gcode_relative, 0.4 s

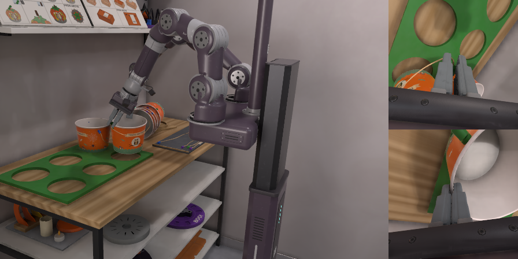R 567 -109 182, 9 16 -98, -49 87 10, 5. L 485 143 218, 45 17 -88, 82 31 48, 10. Base. Camera -360 1296 628, 37 -88 -29, -91 -40 6

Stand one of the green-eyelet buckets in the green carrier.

T1 G91 G1 X21.8 Y35.8 Z-10.0 A-0.5 B0.0 C20.3 S6.0
T2 G91 G1 X-5.8 Y-6.8 Z0.7 A0.1 B0.0 C-0.5 S0.0
